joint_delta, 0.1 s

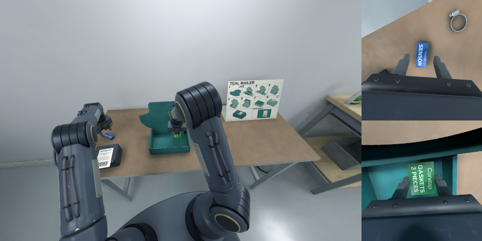R joints -39 45 -42 102 7 32 18, 509 -172 68, 20 -7 -98, -31 -95 0, 56. L joints -11 64 -32 49 1 59 42, 686 271 62, 15 15 -98, 72 -70 0, 54. Torso joints 545. Base. Head -20 46. Camera 50 -27 699, 65 -24 -73, -34 -94 0

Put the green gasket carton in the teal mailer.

R550539544507513436470492 L500499500501500500500500
